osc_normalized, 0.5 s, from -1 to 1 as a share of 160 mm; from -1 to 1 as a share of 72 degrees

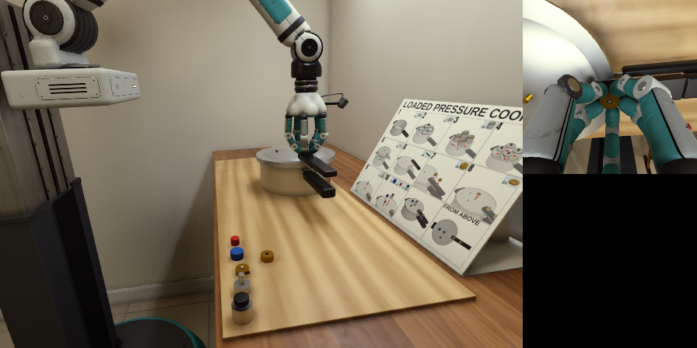R 628 -67 150, 0 0 -100, -87 -49 0, 19, tips 0 -18 146, 16 -9 146, 12 13 145, -7 15 146, -17 -2 146. Base. Camera 375 -828 328, 16 94 -30, 98 -18 -4

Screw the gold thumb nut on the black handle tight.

[0.000, 0.000, 0.000, 0.000, 0.000, -0.014, 0.72, 0.000, -0.054, 0.029, 0.070, -0.051, 0.041, 0.066, 0.055, 0.040, -0.029, 0.091, 0.040, -0.093, 0.007, 0.042, 0.000, 0.000, 0.000]
